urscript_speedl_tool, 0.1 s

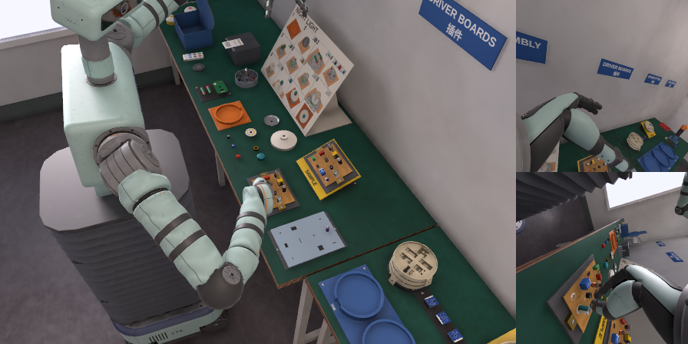R 29 999 754, 47 85 24, -35 -7 93, 0, tips 14 32 103, 14 49 103, 6 37 59. L 68 561 1014, 19 44 -88, -98 -1 -22, 81, tips 13 10 103, 18 -89 104, 3 -89 105. Base. Camera 1056, -1 76 65, 100 1 0

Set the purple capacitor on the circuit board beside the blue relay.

speedl(in_tool([-0.147, -0.157, 0.082, 0.64, -0.15, 1.07]), a=5) # right
rq_move(224) # right
set_thumb([0.000, 0.000, 0.000]) # right
set_index([0.000, 0.000, 0.000]) # right
set_middle([0.000, 0.000, 0.000]) # right
speedl(in_tool([0.000, 0.000, 0.000, 0.00, 0.00, 0.00]), a=5) # left
rq_move(0) # left
set_thumb([0.000, 0.000, 0.000]) # left
set_index([0.000, 0.000, 0.000]) # left
set_middle([0.000, 0.000, 0.000]) # left
set_base([0.000, 0.000, 0.00])
